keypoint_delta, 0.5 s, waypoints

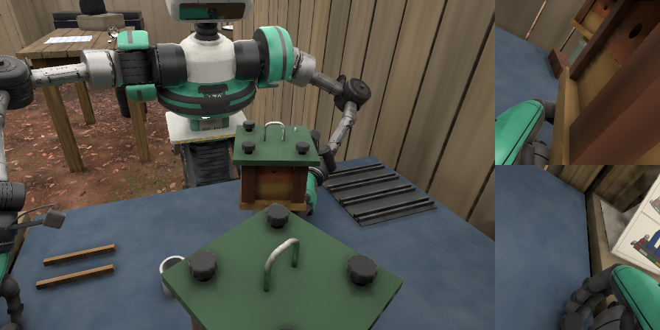R -397 491 287, 0 100 0, -5 0 -100, 21, tips 15 28 125, 24 63 126, 6 63 126, -10 40 66, -22 39 59. L 65 455 565, -91 30 -28, -29 0 96, 78, tips 15 2 124, 24 -91 125, 6 -91 126, -10 -43 56, -22 -42 51. Base. Camera 513, 0 51 86, 100 0 0

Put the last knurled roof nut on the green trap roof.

R503481503498500484500500517t501513496i499494498m500495498r500500496l501500497 L500500500504499486496500514t504464498i498519499m499518498r500500500l501500500 B500500500
